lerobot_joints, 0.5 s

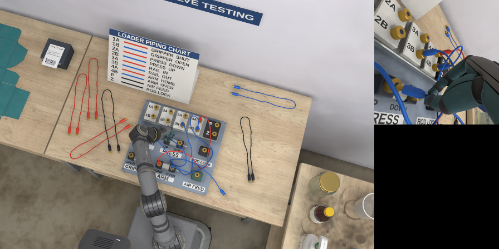R joints -40 24 -8 90 -43 72 69, 486 128 103, -20 -36 -91, 87 -49 1, 0, tips 13 35 104, 13 47 105, 6 38 53. Torso joints 496. Base. Camera 31 -60 1957, 28 7 -96, 29 -96 2
{"j1.pos": -39.6, "j2.pos": 24.2, "j3.pos": -8.4, "j4.pos": 89.7, "j5.pos": -42.5, "j6.pos": 71.9, "j7.pos": 69.2, "grip.pos": 0, "thumb_x.pos": 12.6, "thumb_y.pos": 34.7, "thumb_z.pos": 104.1, "index_x.pos": 13.5, "index_y.pos": 47.3, "index_z.pos": 105.0, "middle_x.pos": 5.5, "middle_y.pos": 37.8, "middle_z.pos": 52.6, "t1.pos": 495.7, "forward.pos": 0.0, "left.pos": 0.0, "turn_left.pos": 0.0}

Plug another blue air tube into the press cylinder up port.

{"j1.pos": -39.5, "j2.pos": 24.1, "j3.pos": -8.4, "j4.pos": 89.4, "j5.pos": -42.5, "j6.pos": 72.3, "j7.pos": 68.9, "grip.pos": 0, "thumb_x.pos": 13.6, "thumb_y.pos": 37.7, "thumb_z.pos": 103.1, "index_x.pos": 14.5, "index_y.pos": 44.3, "index_z.pos": 104.0, "middle_x.pos": 5.6, "middle_y.pos": 36.5, "middle_z.pos": 56.6, "t1.pos": 495.7, "forward.pos": 0.0, "left.pos": -0.2, "turn_left.pos": 0.0}
